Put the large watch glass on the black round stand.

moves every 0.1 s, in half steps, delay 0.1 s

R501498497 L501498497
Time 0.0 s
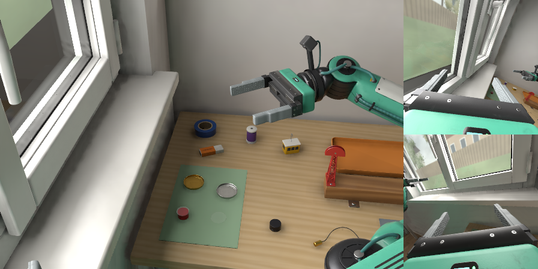C537 R512632448405507468469505595110e643655421 L436606326472507596595493529110e449660202

hold
L504500498
R504498498
Re502496499 Le501498497
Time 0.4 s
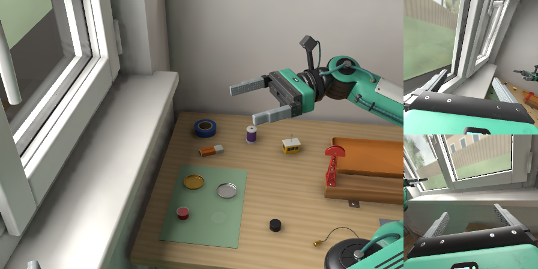C537 R512632448405507468469505595110e643655421 L436606326472507596595493529110e449660202

Re502492499 Le502496495
R501500497e502490499 Le502494495
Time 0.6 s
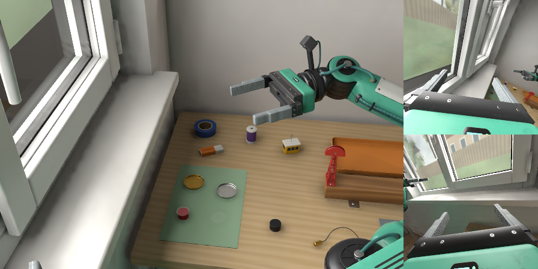C537 R513632448405507468469505595110e643655421 L436606326472507596596493529110e449660201

Re502492499 Le502496495
Re502490499 Le502494495
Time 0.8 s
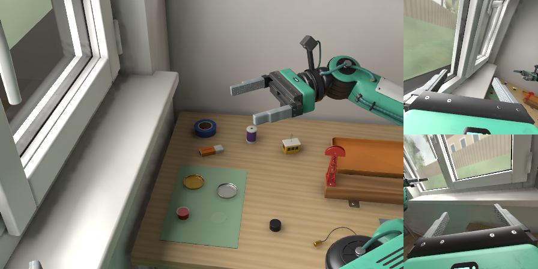C537 R513633448405507468469505595110e643654421 L436606326472507596596493529110e450659201

Re502488499 Le502492492
Re502486499 Le502492492
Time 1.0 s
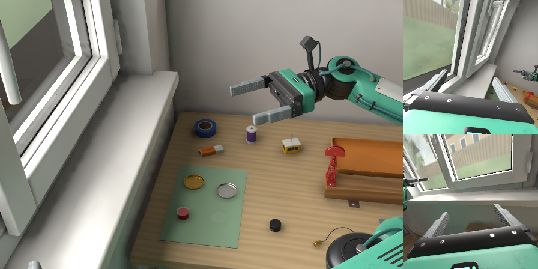C537 R512633448405507468469505595110e644653421 L436606326472507596595493529110e450659200

Re502484499 L501500497e502492492
Re502482499 Le504490491
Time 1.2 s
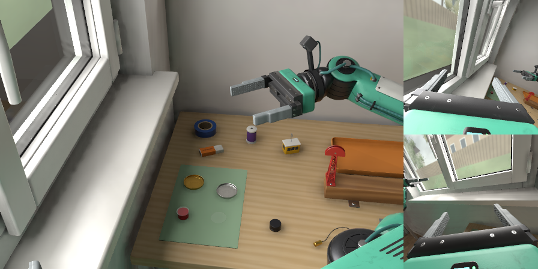C537 R513632448405507468469505595110e644652421 L436606326472507596595493529110e450658199

Re502482499 Le504488491
Re502482499 Le504490491
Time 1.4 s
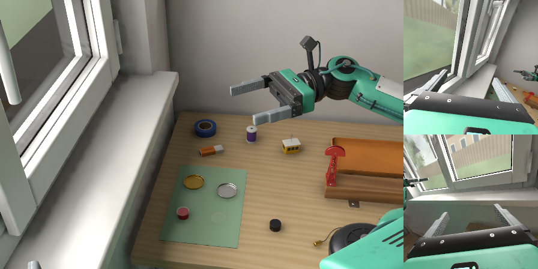C537 R513633448405507468469505595110e644650420 L436606326472507596596493529110e450656199

Re502480499 L502500499e504486491
Re502478499 Le505486488
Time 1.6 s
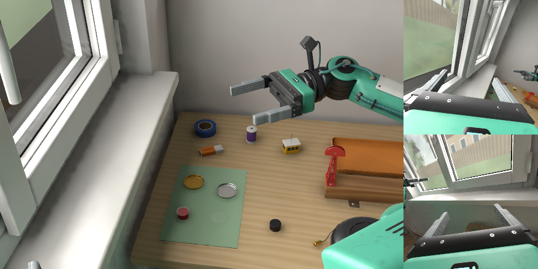C537 R513633448405507468469505595110e644648420 L436606326472507596595493529110e451655198

Re501476497 Le508486489
Re501474497 Le508486489
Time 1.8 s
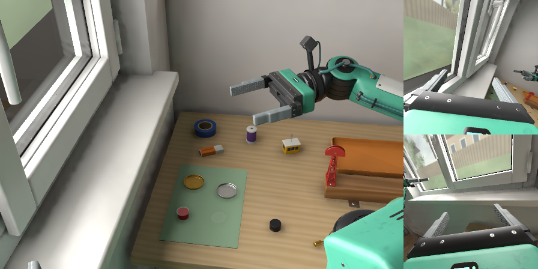C537 R513633448405507468469505595110e645646420 L436606326471507596595493529110e452654196

Re502474499 L501500497e508486489
R501498497e502472499 Le510484488
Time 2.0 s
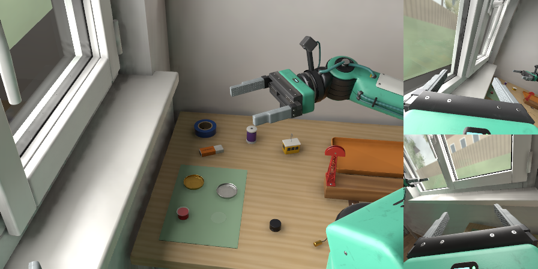C537 R513633448405507468469505595110e645644419 L436606326472507596595493529110e452652195

Re502472499 Le509484491
R501498497500500500500e502474499 Le509484491
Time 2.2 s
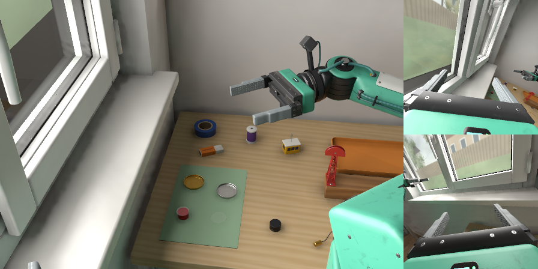C537 R513633448405507468469505595110e645641419 L436606326472507596595493529110e453650194

R502498499e502474499 Le509484491
Re500474500 Le509486491
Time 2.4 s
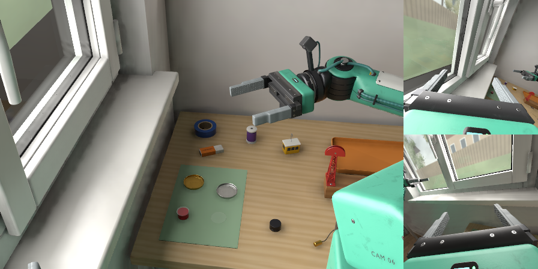C537 R512633448405507468469505595110e645639419 L436606326472507596595493529110e454649193

Re500476500 Le510488493
Re500474500 Le510484493
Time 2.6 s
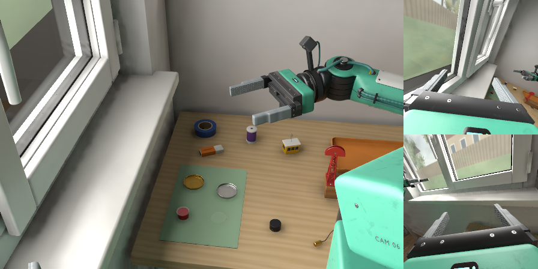C537 R513633448405507468469505595110e646636419 L436606326471507596595493529110e455647192

R501498497e500474500 Le510484493
Re500476500 Le510486493
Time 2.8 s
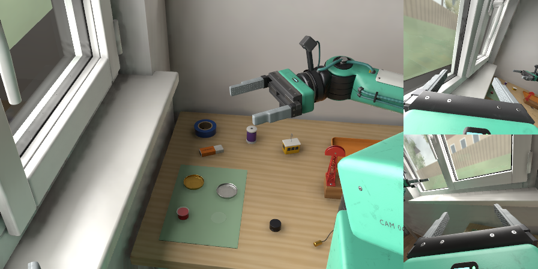C537 R513633448405507468469505595110e646633419 L436606326471507596595493529110e456645191

Re498476501 L502500499e510486493
Re498478501 Le511486494
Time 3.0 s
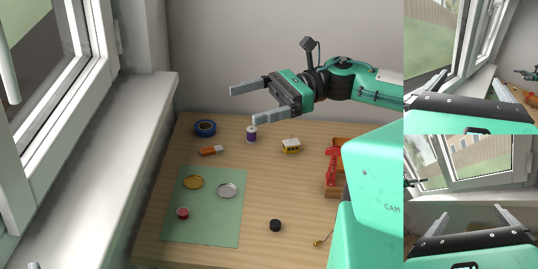C537 R512633448405507468469505595110e646631418 L436606326471507596595493529110e457644191

Re498476501 Le512484493
Re498472501 Le514482493
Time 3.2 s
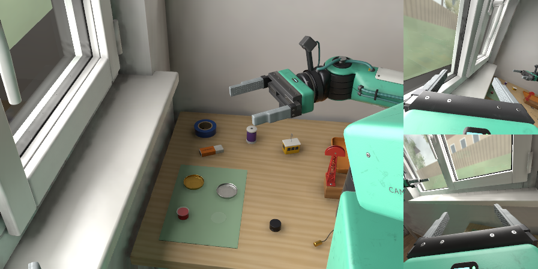C537 R513633448405507468469505595110e646629418 L436606326471507596595493529110e458643190

Re498472501 Le514480493
R501498497500500500500e496472502 Le514482493
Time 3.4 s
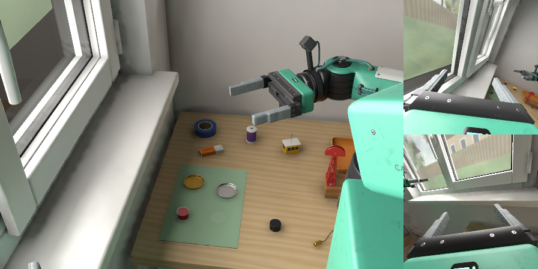C537 R513633448405507468469505595110e645626418 L436606326471507596595493529110e460641189

R501496497e496472502 Le514480493
Re496472502 Le514480493
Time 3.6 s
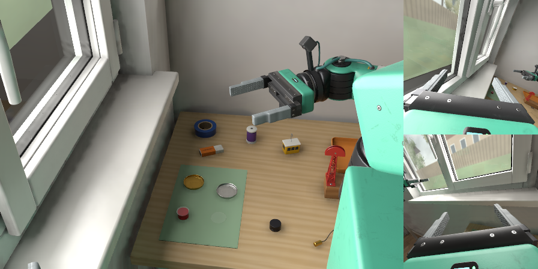C537 R513633448405507468469505595110e645623418 L436606326471507596595493529110e461639188

R502498499e496474502 L503500496e515480494
Re496476502 Le515482494
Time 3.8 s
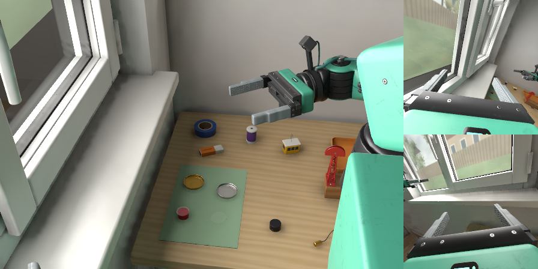C537 R513633448405507468469505595110e645621418 L436606326471507596595493529110e463636188

R501498497500500500500e496476502 Le513480495
Re496476502 Le512480496
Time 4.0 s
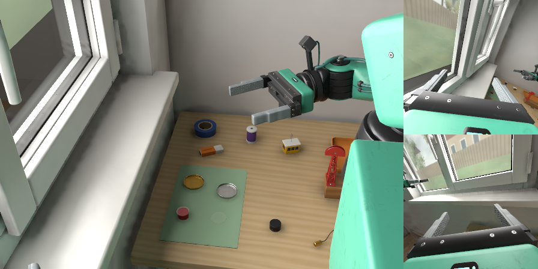C537 R513633448405507468469505595110e645618418 L436606326471507596595493529110e464635187

Re496478502 Le512482496
R502496499e496480502 Le512482498
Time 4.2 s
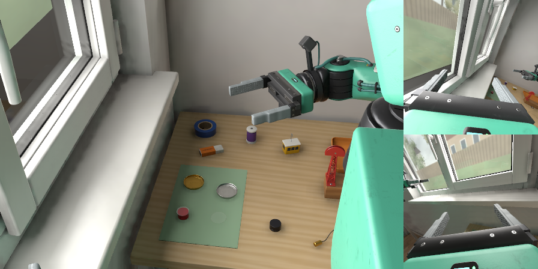C537 R513633448405507468469505595110e644616418 L436606326471507596595493529110e466632186

Re496478500 Le512480498
Re494478501 Le514478497
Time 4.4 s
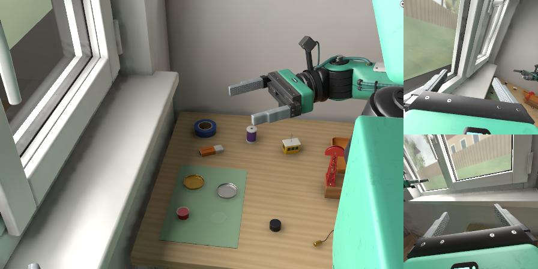C537 R513633448405507468469505595110e644614418 L436606326471507596595493529110e467631186

Re495480503 Le512480498
R501498497e496484502 Le508484498
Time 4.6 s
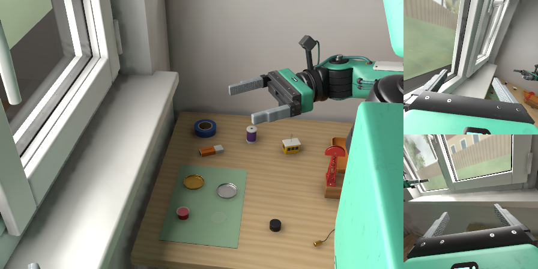C537 R513632448405507468469505595110e643612418 L436606326471507596595493529110e469628186

Re496488502 Le506488499
Re496488502 Le504488500
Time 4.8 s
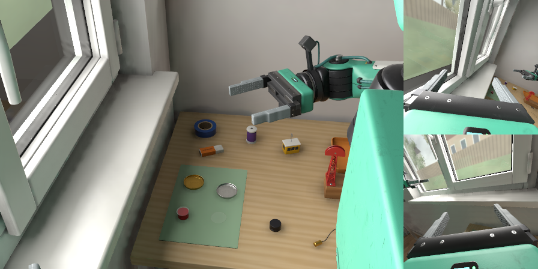C537 R513633448405507468469505595110e643610418 L436606326471507596595493529110e470627185

Re498488501 Le504490500
Re498490501 Le504492500
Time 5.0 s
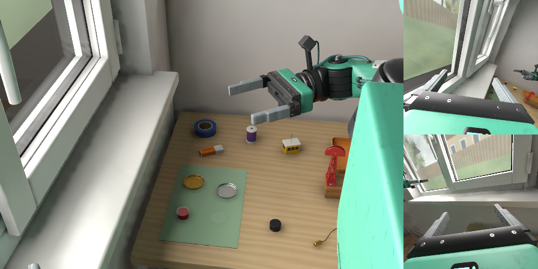C537 R513633448405507468469505595110e643609418 L436606326471507596595493529110e470626185

Re498492501 Le504492500
hold
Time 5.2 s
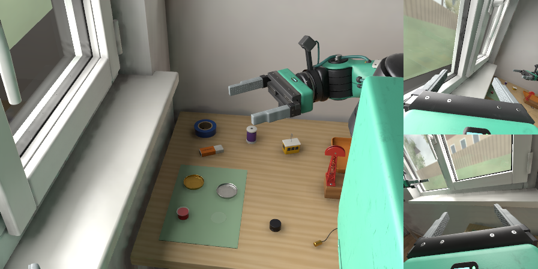C537 R513633448405508468469505595110e643608418 L436606326471507596595493529110e471625185

R502496499 L502496499
Re498498501 Le500496500
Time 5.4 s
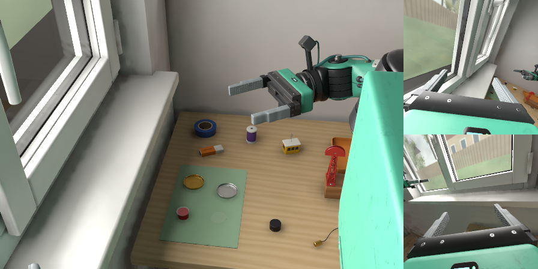C537 R513633448405508468469505595110e642607418 L436606326471507596595493529110e471624185

hold
hold
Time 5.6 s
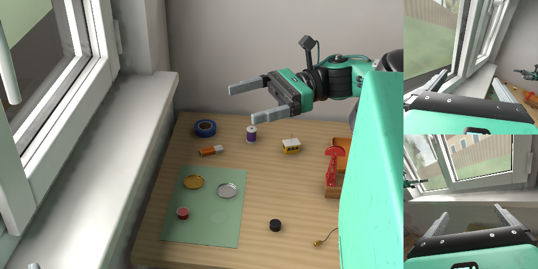C537 R513632448405508468469505595110e642607418 L436606326471507596595493529110e471624185

hold
hold
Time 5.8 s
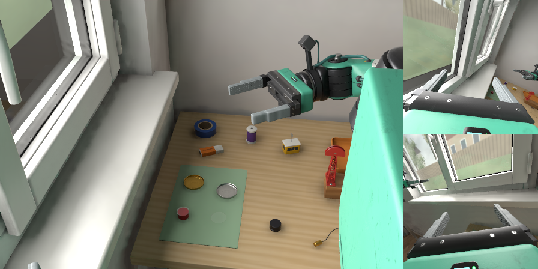C537 R513632448405508468469505595110e642607418 L436606326471507596595493529110e471624185

R501498497
R499500498501502497500
R495506503501504493500
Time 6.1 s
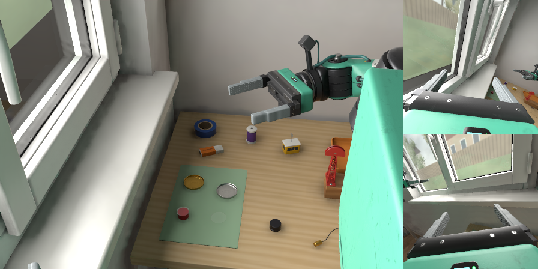C537 R512633448405508469469505595110e642607418 L436606326471507596595493529110e471624185

R489512508500506487500
R482520512500508482500
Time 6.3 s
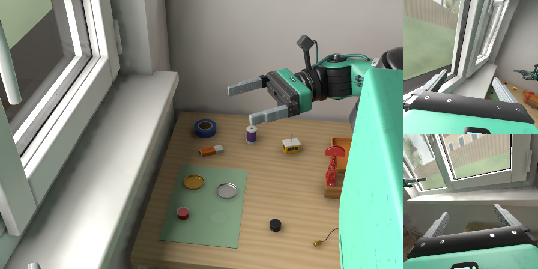C537 R512634449405511470471506595110e642606419 L436606326471507596595493529110e471624185

R475526513499512478500
R473534514500516475500
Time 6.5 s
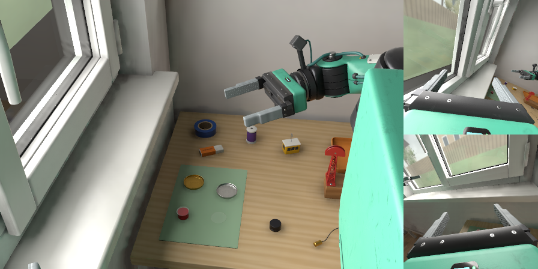C537 R509636451405518473474508596110e641602422 L436606326471507596595493529110e471624185

R474540516503518471500
R473546517504520469500
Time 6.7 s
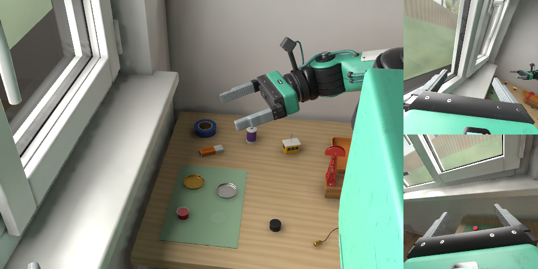C537 R506640452406527479481510598110e639597427 L436606326471507596595493529110e471624185

R473552512504522469500
R473558510504524469500
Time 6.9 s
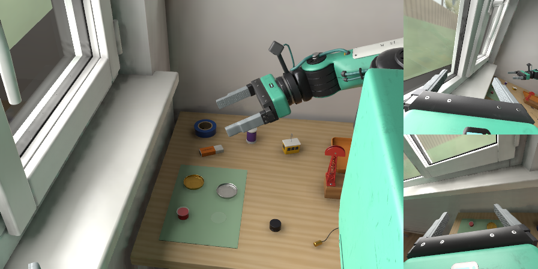C537 R503646454409538486490510599110e636590433 L436606326471507596595493529110e471624185

R478560505505524470500
R481562499508524473500
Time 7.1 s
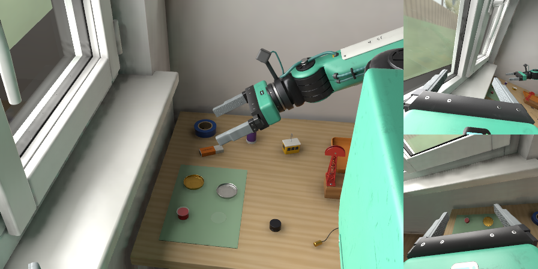C537 R500652455413548495499510600110e630583440 L436606326471507596595493529110e471624185

R486562491508524477500
R492560484509526482500e408464562
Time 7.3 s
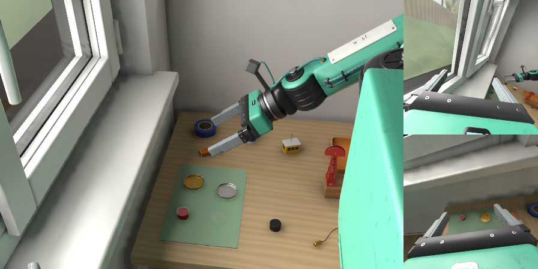C537 R498659455417556504509506599110e622576447 L436606326471507596595493529110e471624185

R497558477508526485500e403472560
R502556470507524487500e400488555
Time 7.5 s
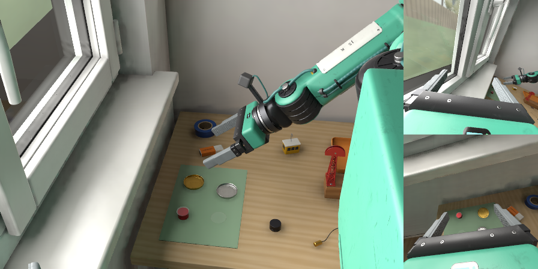C537 R497666453422561513518503598110e613573453 L436606326471507596595493529110e471624185

R506552465505522493500e405502548
R513546461504522495500e411514541
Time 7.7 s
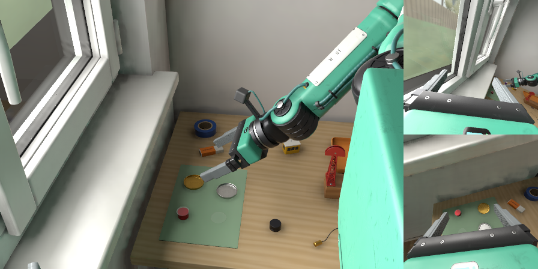C537 R497672450426564521527500596110e603571459 L436606326471507596595493529110e471624185

R518538457504520498500e420524533
R520532457502520499500e428530527 L503498496
